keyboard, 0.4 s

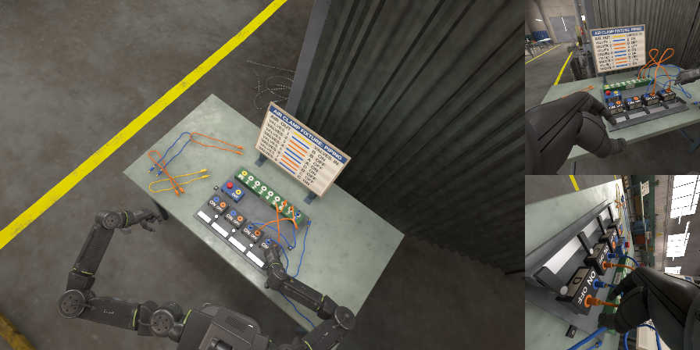R 211 1536 318, 47 80 37, -61 0 79, 14, tips 13 21 104, 13 57 105, 6 37 58, -8 34 51, -19 34 46. L -301 1370 384, 48 82 -32, -55 0 -83, 14, tips 12 -21 104, 13 -58 105, 5 -36 62, -9 -34 55, -18 -33 50. Base. Camera 1652, 9 90 42, 100 -10 0

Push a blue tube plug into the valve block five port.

R> d64 r2 s57 k8 e15 j16 middle 0 0 2 ring 0 0 3 little 0 0 1
